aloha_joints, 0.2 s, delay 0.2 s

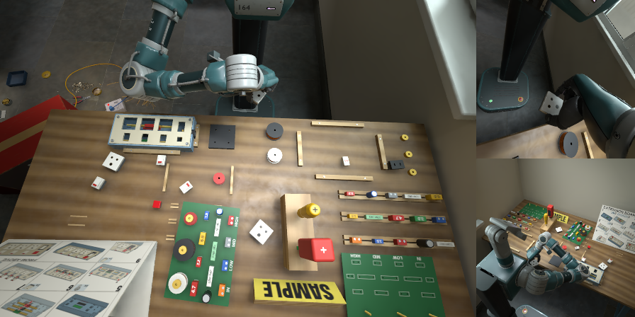R joints 53 27 -61 122 98 -96 -56, 282 29 73, 1 1 -100, -83 55 0, 28, tips 15 17 124, 15 75 126, 6 45 63, -10 42 56, -22 42 51. Torso joints 641. Base. Camera 714 -8 667, -33 -1 -95, -6 100 1
[0.920, 0.463, -1.056, 2.135, 1.718, -1.673, -0.979, 0.30, 0.015, 0.017, 0.124, 0.015, 0.075, 0.126, 0.006, 0.045, 0.063, -0.010, 0.042, 0.056, -0.022, 0.042, 0.051, 0.641, 0.000, 0.000, 0.000]

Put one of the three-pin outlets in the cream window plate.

[0.920, 0.464, -1.056, 2.136, 1.719, -1.673, -0.979, 0.14, 0.016, 0.035, 0.121, 0.017, 0.056, 0.122, 0.006, 0.044, 0.063, -0.010, 0.043, 0.056, -0.021, 0.042, 0.051, 0.641, -0.006, -0.008, 0.000]
